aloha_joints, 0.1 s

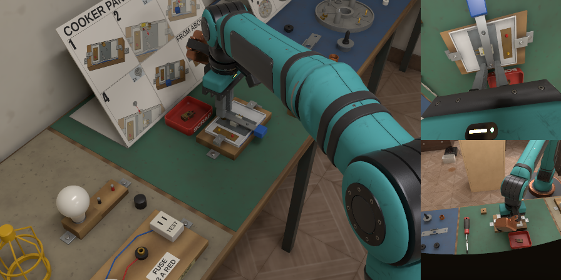R joints 57 19 86 0 75 -37, 492 -656 55, 0 0 -100, 34 94 0, 18. Camera 335 143 788, 16 -68 -72, -97 -23 0
[0.990, 0.340, 1.496, 0.001, 1.304, -0.644, 0.16]

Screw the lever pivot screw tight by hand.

[0.989, 0.341, 1.496, -0.001, 1.305, -1.248, 0.16]
